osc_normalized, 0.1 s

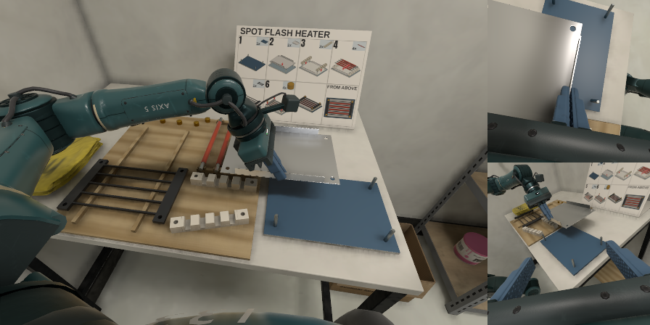R 435 -244 196, 29 91 -31, 95 -30 0, 110. L 460 119 109, 16 -49 -86, -96 -29 -2, 2. Base. Camera 104 36 471, 66 31 -68, 43 -90 0

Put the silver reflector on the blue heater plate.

[0.000, 0.000, 0.000, 0.000, 0.000, 0.000, -1.00, -0.052, -0.140, -0.001, 0.000, 0.000, 0.000, 1.00, 0.000, 0.000, 0.000]
